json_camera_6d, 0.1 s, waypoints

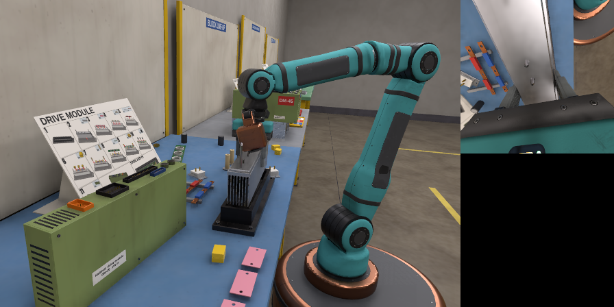R 60 23 993, -4 96 26, 97 11 -23, 60. Camera 433, 4 -96 -28
{"arm": {"position": [0.060, 0.023, 0.993], "rotation": [0.249, -0.246, 0.937, 0.967, 0.108, -0.229], "gripper": 0.060}}

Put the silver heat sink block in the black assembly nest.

{"arm": {"position": [0.060, 0.026, 0.994], "rotation": [0.248, -0.236, 0.940, 0.967, 0.114, -0.227], "gripper": 0.050}}
